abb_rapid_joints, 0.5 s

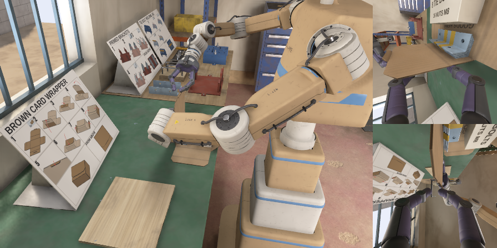R joints 65 31 -69 89 -44 9 -30, 469 -13 198, 16 85 -50, -98 20 3, 13, tips 0 -15 146, 0 14 146. L joints 53 27 -62 58 -52 30 27, 470 74 94, 8 -91 -40, -9 40 -91, 50, tips 0 33 146, 0 -33 147. Torso joints 536. Base. Camera 259 987 664, 15 -84 -52, -98 -19 2
T_ROB_R: MoveAbsJ [65.1,31.4,-68.6,88.9,-43.7,8.6,-29.6], vmax, fine, tool0;
T_ROB_R: g_MoveTo 12.6;
T_ROB_R: Set_thumb [0.0,-15.0,145.8];
T_ROB_R: Set_index [0.0,14.2,146.2];
T_ROB_L: MoveAbsJ [53.4,27.4,-62.3,58.5,-51.8,29.9,27.0], vmax, fine, tool0;
T_ROB_L: g_MoveTo 49.8;
T_ROB_L: Set_thumb [0.0,33.4,145.9];
T_ROB_L: Set_index [0.0,-33.0,146.7];
Set_torso [535.6];
Set_base [0.0,0.0,0.0];

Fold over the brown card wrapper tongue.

T_ROB_R: MoveAbsJ [62.7,31.5,-69.2,89.2,-42.2,7.8,-30.7], vmax, fine, tool0;
T_ROB_R: g_MoveTo 13.4;
T_ROB_R: Set_thumb [0.0,-15.4,145.8];
T_ROB_R: Set_index [0.0,15.0,146.5];
T_ROB_L: MoveAbsJ [53.4,27.3,-62.4,58.3,-51.9,30.0,27.0], vmax, fine, tool0;
T_ROB_L: g_MoveTo 49.3;
T_ROB_L: Set_thumb [0.0,33.4,146.2];
T_ROB_L: Set_index [0.0,-33.0,146.6];
